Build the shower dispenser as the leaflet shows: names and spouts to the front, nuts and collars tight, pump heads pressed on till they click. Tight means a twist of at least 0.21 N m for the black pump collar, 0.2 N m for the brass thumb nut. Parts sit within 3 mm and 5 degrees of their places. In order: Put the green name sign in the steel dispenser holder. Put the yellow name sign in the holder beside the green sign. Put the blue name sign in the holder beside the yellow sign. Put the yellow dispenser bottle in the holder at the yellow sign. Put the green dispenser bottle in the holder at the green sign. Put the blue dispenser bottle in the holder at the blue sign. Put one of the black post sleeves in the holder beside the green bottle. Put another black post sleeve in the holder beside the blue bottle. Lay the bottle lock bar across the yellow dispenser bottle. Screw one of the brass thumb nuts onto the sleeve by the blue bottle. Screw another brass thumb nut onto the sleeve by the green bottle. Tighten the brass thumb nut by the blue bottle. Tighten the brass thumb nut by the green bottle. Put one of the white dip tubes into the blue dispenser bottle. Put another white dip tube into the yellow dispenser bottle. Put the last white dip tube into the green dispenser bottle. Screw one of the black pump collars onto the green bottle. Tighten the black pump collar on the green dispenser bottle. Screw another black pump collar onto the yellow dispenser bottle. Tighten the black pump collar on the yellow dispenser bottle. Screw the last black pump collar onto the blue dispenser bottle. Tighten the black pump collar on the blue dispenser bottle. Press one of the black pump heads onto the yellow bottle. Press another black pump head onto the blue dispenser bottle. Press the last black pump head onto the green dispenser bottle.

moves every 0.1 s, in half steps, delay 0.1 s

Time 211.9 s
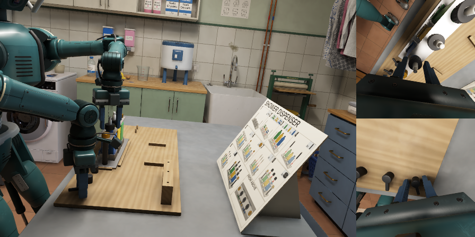C515 R449604418499600500543500410034e401524367 L454578475500600499589500546042e439514549

L500500500500412500500
L500500500500394500500
L500500500500384500500e498484496
L500500500501382498500
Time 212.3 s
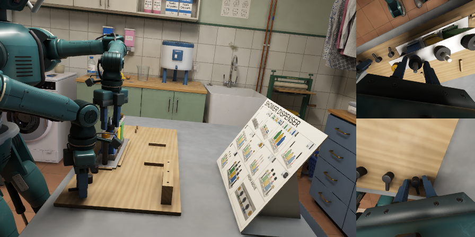C515 R449604418499600500543500410034e401524367 L454578475500600499548500588042e439513549

L500500500501382498500
L500502500500382500500
L500500500500382500500
L500498500500382500500e495480497
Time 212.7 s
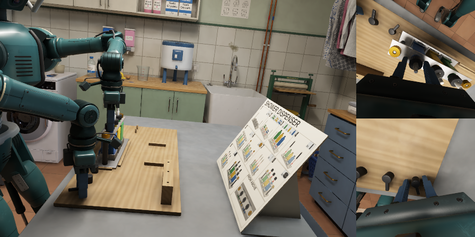C515 R449604418499600500543500410034e401524367 L454578475501600500463500593042e439510548

L500498500500382500500
L500500500498380499500
L500502500500382500500
L498500499500382500500e494478494
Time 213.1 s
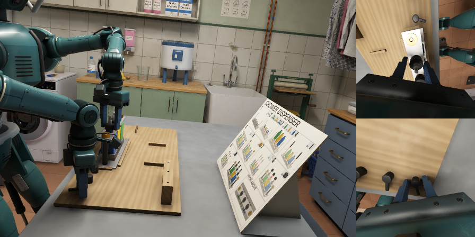C515 R449604418499600500543500410034e401524367 L454578475500600500404500529042e438506547

L498498499500382500500
L500500500500382500500
L500500500500382500500
L500500500501382498500
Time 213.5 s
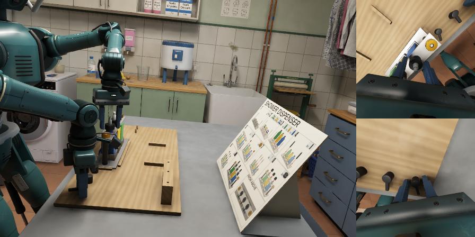C515 R449604418499600500543500410034e401524367 L453578475499600500416499445042e437502546

L500500500501382498500e488470488
L500500500498382499500
L501498498498388499500
L500500500500398500500
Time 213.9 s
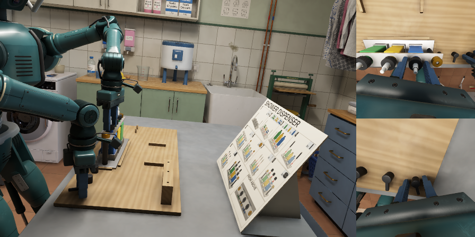C515 R449604418499600500543500410034e401524367 L454578475500600499490499401042e434496544

L500500500500428500500
L500500500500466500500
L500500500500492500500
hold
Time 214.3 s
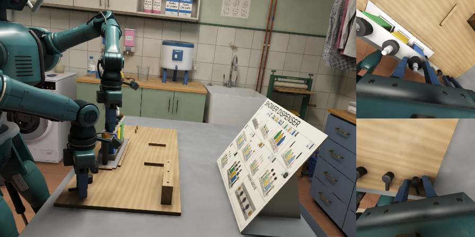C515 R449604418499600500543500410034e401524367 L454578475501600499542499409042e433493542

hold
L500500500500500500460
L500500500500500500460
L500500500500500500460
L500500500500500500467
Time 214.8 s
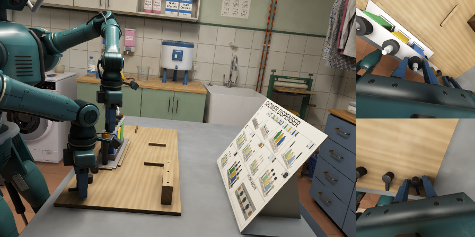C515 R449604418499600500543500410034e401524367 L454578475501600499543499410033e433493542

hold
hold
L500500500500516500500
L500500500500542500500
L500500500500570500500
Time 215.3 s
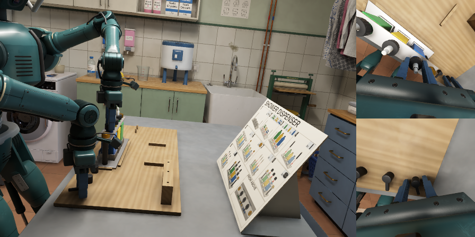C515 R449604418499600500543500410034e401524367 L454578475501600499538499408032e433493542

L500500500502598501500
L500500500502614501500e508522510
L499500502500618500500
L499500502500616500500
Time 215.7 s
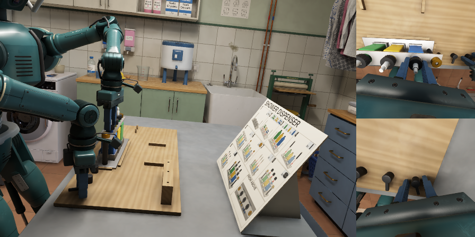C515 R449605418499600500543500410034e401524367 L454578475500600499472499404032e435497544

L501500503502618501500
L502500501502618501500
L502500501501618498500
L502500501501620498500e504514505
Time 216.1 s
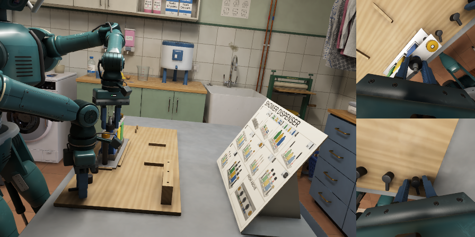C515 R449604418499600500543500410034e401524367 L453578475499600500408499460032e437503546

L502500501500618500500
L502500501500616500500
L502500501498616499500
L500500500499620497500e502510504
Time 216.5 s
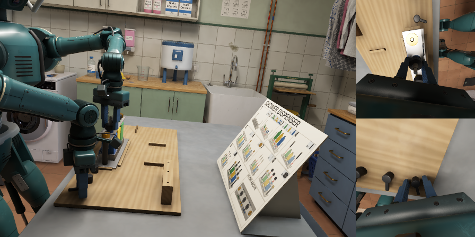C515 R449604418499600500543500410034e401524367 L454578475500600500411500546032e438507547

L501500498499618497500
L501500498500616500500
L501500498500618500500
L501500498500608500500
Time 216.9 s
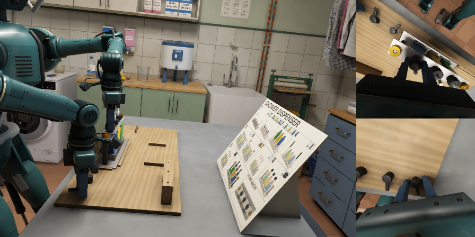C515 R449604418499600500543500410034e401524367 L453578475501600500479501598032e439510548

L500500500500590500500
L500500500499558502500
L500500500500528500500
hold
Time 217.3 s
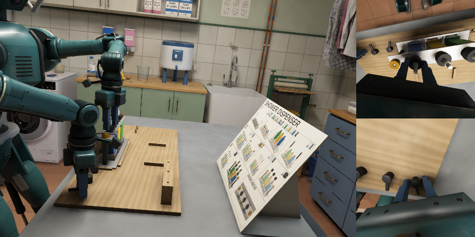C515 R449604418499600500543500410034e401524367 L454578475500600499541501591032e439513549

hold
R500500500500500500465 L499500502500502500512
hold
L500500500
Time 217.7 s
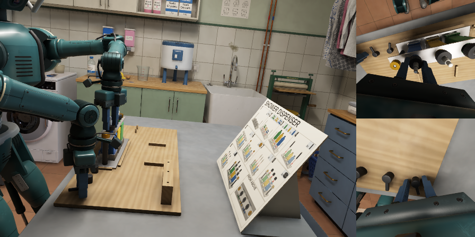C515 R449604418499600500543500410028e401524367 L454578475501600499544501590034e439513549

hold
R500498500
R500488500
R499472502
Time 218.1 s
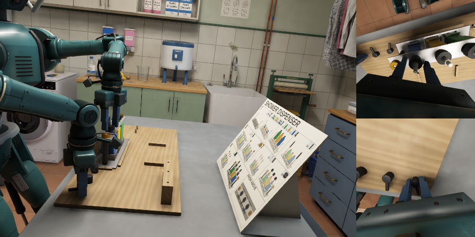C515 R449604418499600500543500410020e401524367 L454578475501600499545501590044e439513549

R500442507
R501414514500502500500e494470499
R502396520500504500500e497464501 L500492500
R502384524500504500500e503462506 L500480500
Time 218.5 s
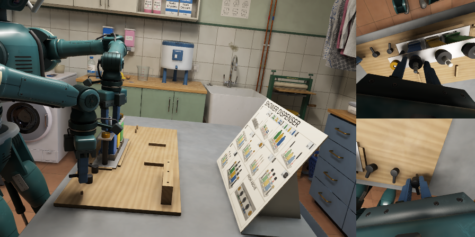C515 R449592419500600500542500409020e399520366 L454578475501600499545501589044e439513549

R501380526499504502500 L500456500
R500382528499504502500 L499434502e491462507
R502400545499508502500 L497420512e489454515
R502426564500510500500 L497422529e488460528
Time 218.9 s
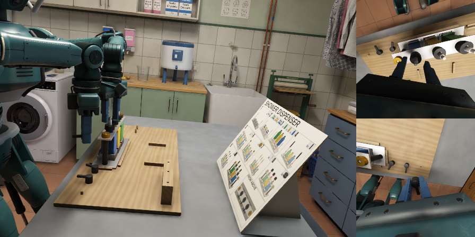C515 R449567425500600500540500408020e400512368 L454569475501600499545501589044e438508550

R505456591500514500500 L496444558e488472556
R507482611502518501500 L494470585e486486582
R509496623502520501500 L492486604e481494600
R507500627502522501500 L491496615e472500607
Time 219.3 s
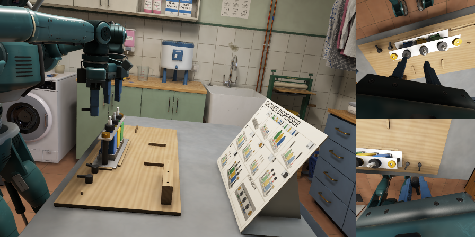C515 R450556443499600499530500405020e412503378 L453557487501600499545501590044e436502561

R505500626500522500500 L491504618
R505502626500520500500 L490508619
R507504622503520499500e548480604 L491514618
R507508618503520499500 L491520615
